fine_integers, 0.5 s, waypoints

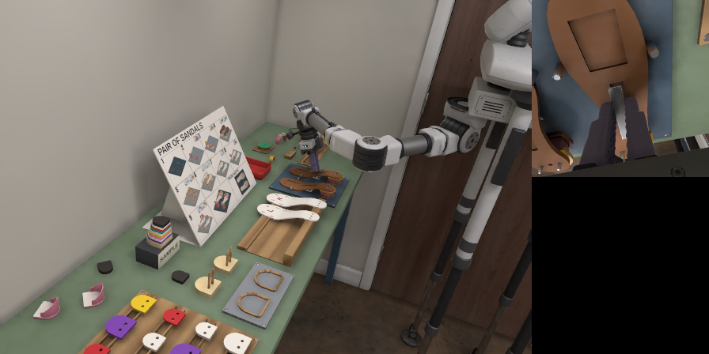R 681 41 46, -36 1 -93, -1 -100 0, 11. Base. Camera 373 1486 761, 29 -83 -47, -92 -38 11
68129,4131,4586,-30820,93,5805,1104,0,0,0

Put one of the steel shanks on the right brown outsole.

67841,3901,4181,-30821,80,5791,823,1,0,1
